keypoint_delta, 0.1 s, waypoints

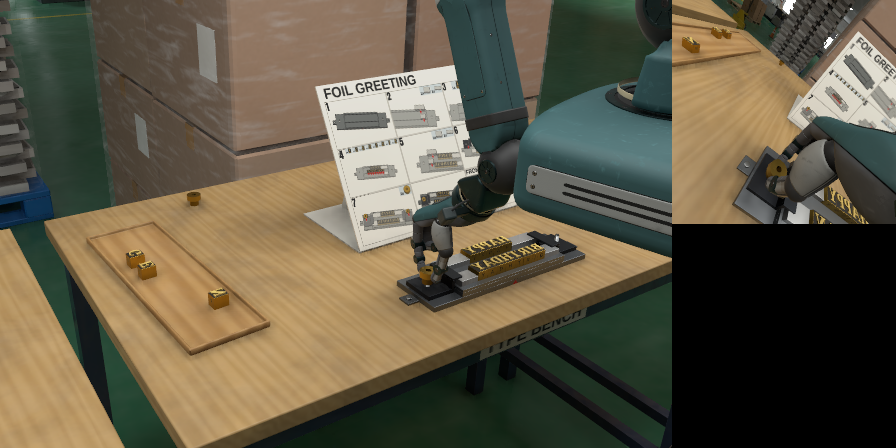R 152 553 1002, -6 100 -3, -50 0 87, 12, tips 15 27 125, 15 63 126, 6 44 64. Base. Camera 1450, 1 43 90, 100 -1 0

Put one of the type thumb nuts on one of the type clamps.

R510503504472497501488497483t500504499i501496499m500500500 B499500500
